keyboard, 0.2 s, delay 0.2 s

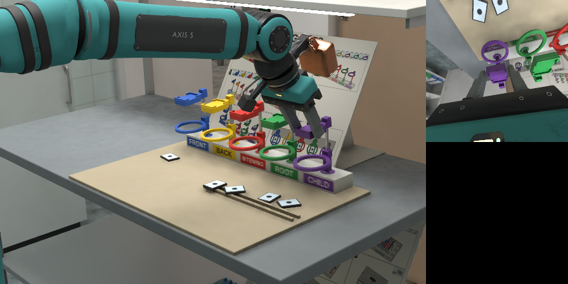R 162 401 1307, 38 87 32, -65 0 76, 48. Camera 545, -1 31 95, 100 4 0

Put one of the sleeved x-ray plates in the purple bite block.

> a11 f19 s11 i2 e6 l4 x2
